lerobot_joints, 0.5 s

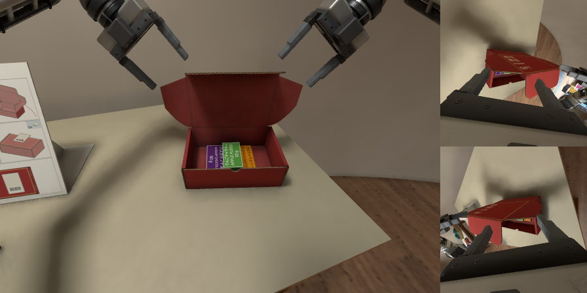R joints 106 55 -83 72 -54 93 -147, 508 -265 243, 8 60 -80, -11 -79 -60, 95. L joints 104 19 -84 52 -53 88 -149, 549 37 243, -9 -60 -80, -10 -79 60, 96. Torso joints 277. Base. Head -10 42. Camera 123 -14 377, 73 -13 -67, -17 -99 0
{"right_j1.pos": 105.6, "right_j2.pos": 54.8, "right_j3.pos": -83.1, "right_j4.pos": 71.9, "right_j5.pos": -54.4, "right_j6.pos": 92.6, "right_j7.pos": -146.7, "right_grip.pos": 87, "left_j1.pos": 104.5, "left_j2.pos": 19.0, "left_j3.pos": -84.0, "left_j4.pos": 52.1, "left_j5.pos": -52.8, "left_j6.pos": 88.5, "left_j7.pos": -148.6, "left_grip.pos": 87, "t1.pos": 277.2, "forward.pos": 0.0, "left.pos": 0.0, "turn_left.pos": 0.0, "pan.pos": -9.7, "tilt.pos": 41.9}

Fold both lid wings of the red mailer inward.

{"right_j1.pos": 105.2, "right_j2.pos": 55.5, "right_j3.pos": -83.0, "right_j4.pos": 75.9, "right_j5.pos": -54.7, "right_j6.pos": 90.0, "right_j7.pos": -142.5, "right_grip.pos": 87, "left_j1.pos": 104.2, "left_j2.pos": 18.9, "left_j3.pos": -84.1, "left_j4.pos": 54.6, "left_j5.pos": -53.1, "left_j6.pos": 86.6, "left_j7.pos": -145.7, "left_grip.pos": 87, "t1.pos": 277.2, "forward.pos": 0.0, "left.pos": 0.0, "turn_left.pos": 0.0, "pan.pos": -9.8, "tilt.pos": 41.9}
